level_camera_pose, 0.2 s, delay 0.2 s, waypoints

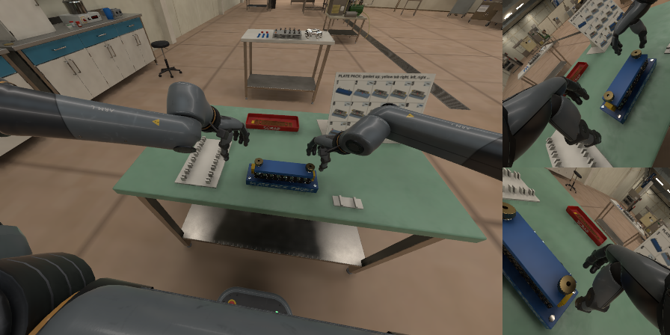R 235 442 421, 0 100 3, -15 -3 99, 61, tips 11 9 123, 27 87 124, 6 86 124, -16 87 121. L -53 367 401, 4 100 0, -58 2 -82, 70, tips 16 -3 123, 27 -90 125, 6 -90 124, -16 -90 121. Base. Camera 542, 0 75 66, 100 0 0
R559611355500600503485497599061t500500500i500500500m500500500r500500500 L487592350504600500442502418070t500500500i500500500m500500500r500500500 B500500500

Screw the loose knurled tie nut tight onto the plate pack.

R553611348500600502462498592046t506506500i500491500m500492500r500492500 L485592350504600500443502418070
